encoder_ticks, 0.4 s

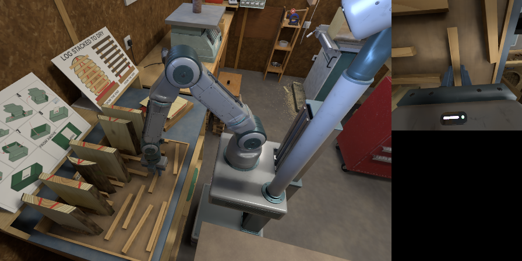R joints -15 37 4 126 -6 18 -67, 436 125 26, -1 0 -100, -100 -3 1, 17. Torso joints 599. Base. Camera 160 547 844, 14 -67 -73, -97 -23 2
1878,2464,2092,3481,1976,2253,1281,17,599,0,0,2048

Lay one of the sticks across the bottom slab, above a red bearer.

1870,2441,2081,3486,2004,2270,1254,0,599,0,0,2048
